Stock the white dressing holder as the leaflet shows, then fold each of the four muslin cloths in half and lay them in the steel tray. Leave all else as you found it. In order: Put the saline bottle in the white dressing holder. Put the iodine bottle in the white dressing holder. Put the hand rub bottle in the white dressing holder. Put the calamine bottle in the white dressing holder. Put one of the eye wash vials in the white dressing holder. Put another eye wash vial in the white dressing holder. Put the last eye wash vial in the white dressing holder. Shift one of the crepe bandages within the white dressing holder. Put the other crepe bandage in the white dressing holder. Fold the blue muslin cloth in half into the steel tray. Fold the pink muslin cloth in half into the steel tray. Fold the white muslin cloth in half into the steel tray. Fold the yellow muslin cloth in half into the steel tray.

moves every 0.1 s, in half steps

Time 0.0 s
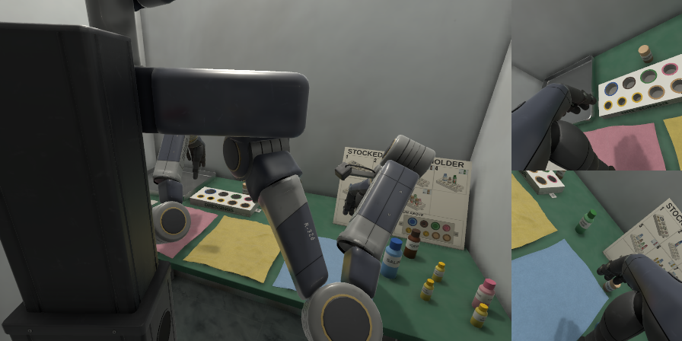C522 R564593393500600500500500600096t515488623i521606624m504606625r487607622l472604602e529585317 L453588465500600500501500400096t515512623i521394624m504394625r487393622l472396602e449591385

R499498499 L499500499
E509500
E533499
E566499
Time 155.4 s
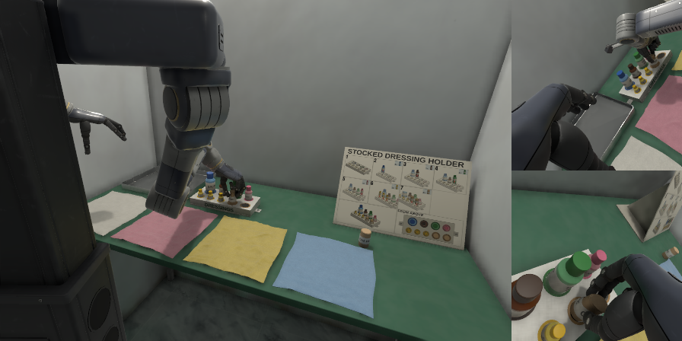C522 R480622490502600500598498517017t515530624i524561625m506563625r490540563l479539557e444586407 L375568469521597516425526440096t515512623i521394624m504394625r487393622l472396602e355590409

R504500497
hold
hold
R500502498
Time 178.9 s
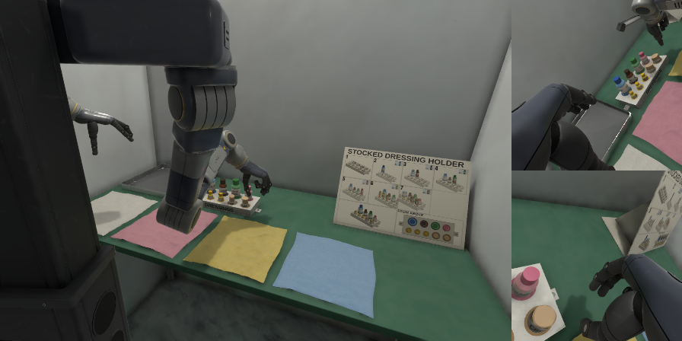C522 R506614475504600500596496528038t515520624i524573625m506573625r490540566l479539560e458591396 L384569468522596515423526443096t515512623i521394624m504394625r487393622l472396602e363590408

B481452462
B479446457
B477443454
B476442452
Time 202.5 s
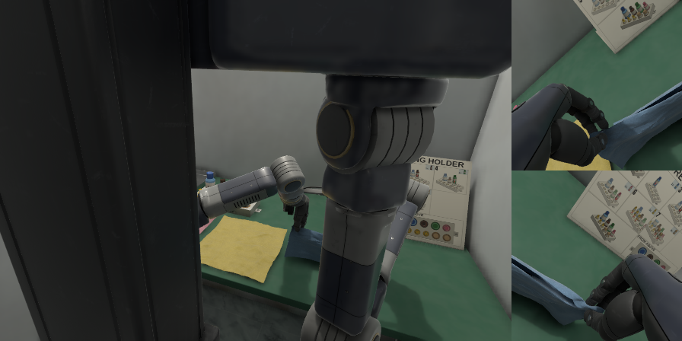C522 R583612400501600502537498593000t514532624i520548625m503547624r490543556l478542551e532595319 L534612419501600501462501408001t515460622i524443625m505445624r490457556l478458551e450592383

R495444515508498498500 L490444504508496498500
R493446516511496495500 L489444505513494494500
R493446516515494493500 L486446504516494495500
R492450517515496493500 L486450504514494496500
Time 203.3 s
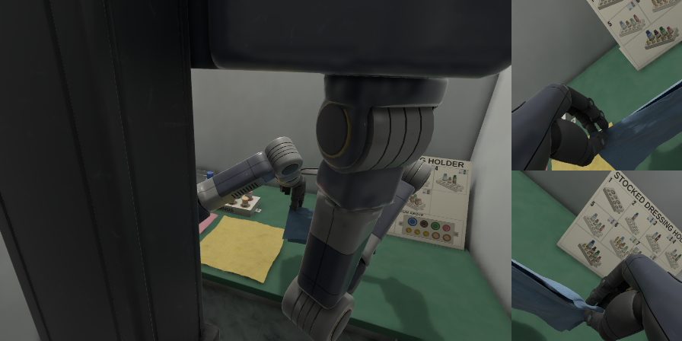C522 R582597406505599513533486593000t515532624i520548625m503547624r490543556l478542551e527596333 L531597421505599513467514407001t515460622i524443625m505445624r490457556l478458551e452591385

hold
R499500498502500499500
hold
hold
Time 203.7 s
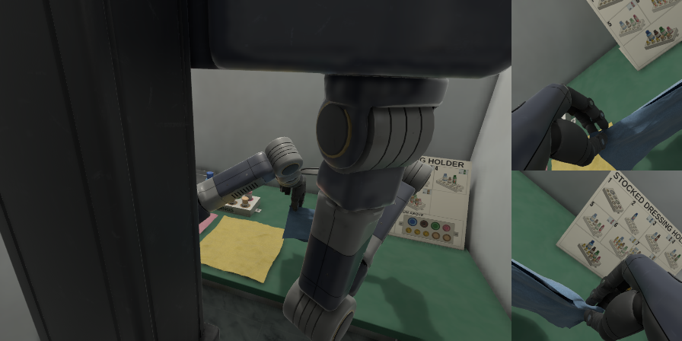C522 R582598406505599514533485593000t515532624i520548625m503547624r490543556l478542551e527596332 L531597421505599513467514407001t515460622i524443625m505445624r490457556l478458551e452591385

hold
hold
L497500499502500499500
hold
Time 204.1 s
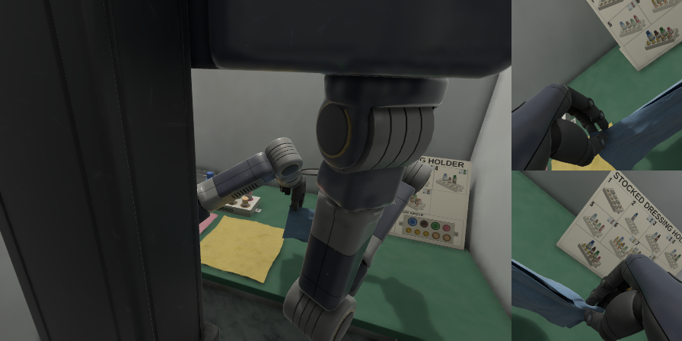C522 R582598406505599514533485593000t515532624i520548625m503547624r490543556l478542551e527596332 L531598421505599513467514407001t515460622i524443625m505445624r490457556l478458551e452591384

L497498499
hold
hold
hold
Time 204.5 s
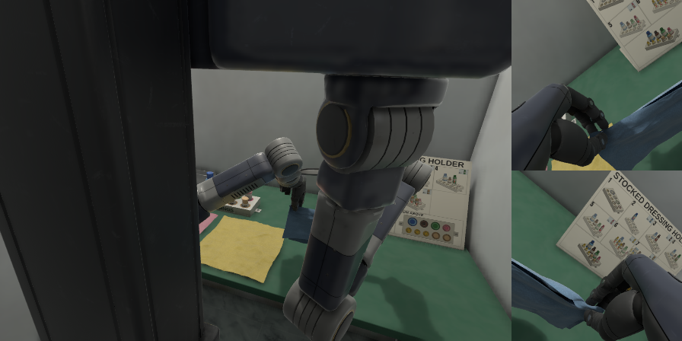C522 R582598406505599514533485593000t515532624i520548625m503547624r490543556l478542551e527596332 L531597422505599513467514407001t515460622i524443625m505445624r490457556l478458551e452591384

hold
hold
R468492508502500499500 L468494508502500499500
R439488519505500497500 L439488519504500500500
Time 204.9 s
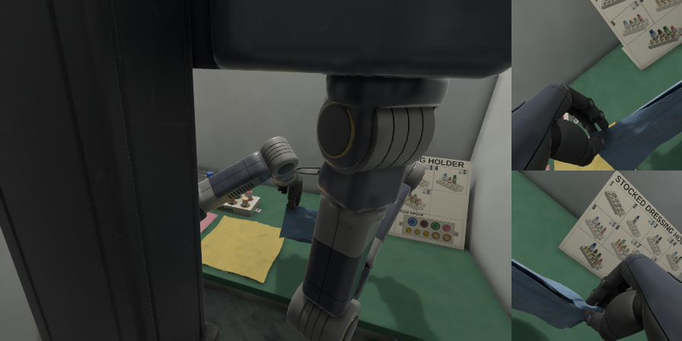C522 R578597407505599515533485593000t515532624i520548625m503547624r490543556l478542551e528596329 L527597423505599514467515407001t515460622i524443625m505445624r490457556l478458551e450592384

R428486521508500498500 L428486523506500499500
R429486522506500499500 L428486523508500498500
R430486524506500499500 L429488525508500498500
R430486524506500499500 L429488525506500499500
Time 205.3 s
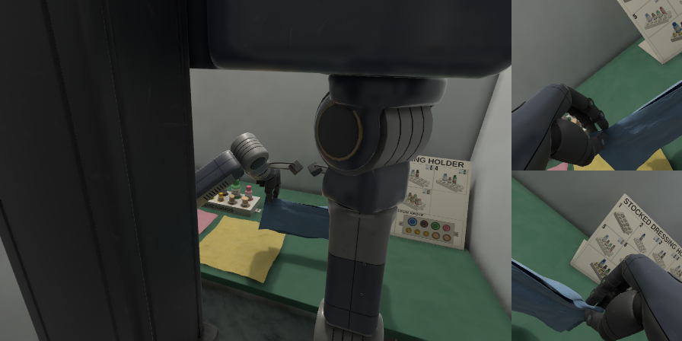C522 R562594413507598519533479592000t515532624i520548625m503547624r490543556l478542551e534595319 L511594429507598519467521408001t516459622i524443625m505445624r490457556l478458551e440595376

R429488522506500499500 L430488524506500499500
R429486522508500498500 L430486524506500499500
R431486521 L429486522506500499500
R432486523505500497500 L429488522506500499500
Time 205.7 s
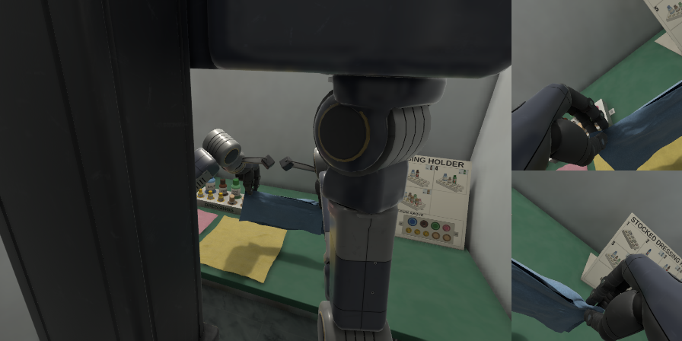C522 R547591418509597524533475591000t515532624i520548625m503547624r490543556l478542551e536595319 L496591434508597523467525409000t516459622i524443625m505445624r490457556l478458551e432596366

R430488524505500497500 L430488524508498498500
R430488524506500499500 L430486524508498498500
R431488521508500498500 L430486524505500497500
R431488521508500498500 L432488523505500497500
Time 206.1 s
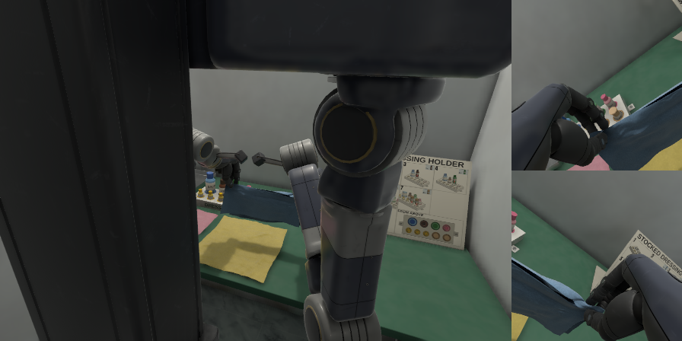C522 R532588424511595529532470590000t515532624i520548625m503547624r490543556l478542551e533596325 L481588440510596528468530410000t516459622i524443625m505445624r490457556l478458551e428595356

R432486523506500499500 L431488521506500499500
R432486523506498499500 L431488521506500499500
R431488521505498497500e459498525 L430486524508500498500
R433488520505500497500 L432486523508500498500
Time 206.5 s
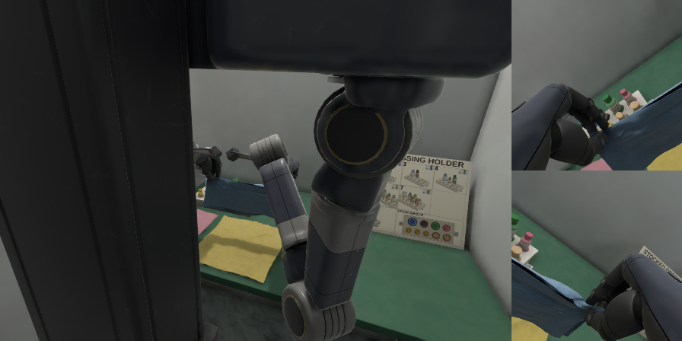C522 R517586430512594532531465589000t515532624i520548625m503547624r490543556l478542551e526596332 L466586446512594533468535412000t515459622i524443625m505445624r490457556l478458551e429594349

R431488521506500499500 L431486521506500499500
R438488522506500499500 L435488521506500499500
R462492511504500500500 L461492512
R489496502 L488498503
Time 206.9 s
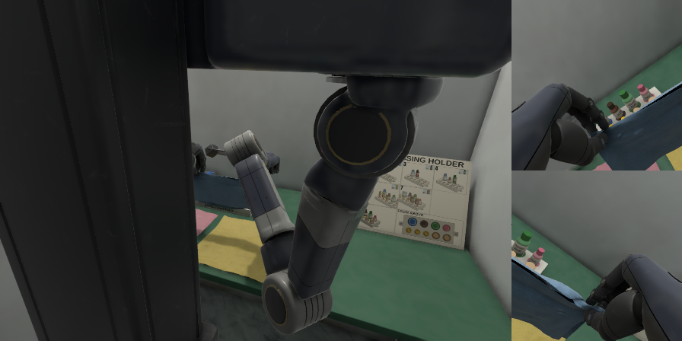C522 R506584434513593536531462587000t515533624i520548625m503547624r490543556l478542551e519594336 L455584450513593536469538413000t515459622i524443625m505445624r490457556l478458551e432594349

hold
hold
hold
hold
